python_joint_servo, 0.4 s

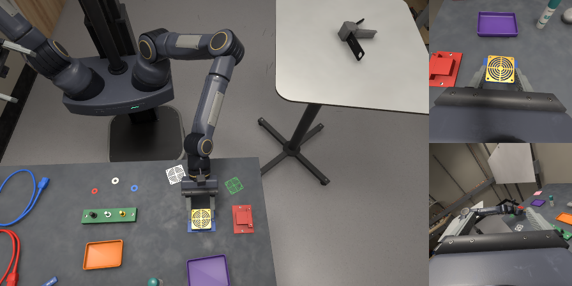R joints -20 -15 -19 118 68 54 103, 388 -109 392, 48 87 -7, 78 -46 -41, 110. L joints 38 54 46 84 82 -25 46, 698 272 34, 74 -10 -67, -14 -99 0, 59. Torso joints 405. Camera 917 275 847, -50 9 -86, 18 98 0
right.servo_j([-0.352, -0.268, -0.338, 2.061, 1.186, 0.943, 1.790])
right.gripper.move(0.110)
left.servo_j([0.658, 0.946, 0.795, 1.472, 1.426, -0.437, 0.799])
left.gripper.move(0.059)
torso.move(0.405)

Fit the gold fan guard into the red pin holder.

left.servo_j([0.658, 0.909, 0.820, 1.470, 1.514, -0.462, 0.728])
left.gripper.move(0.049)
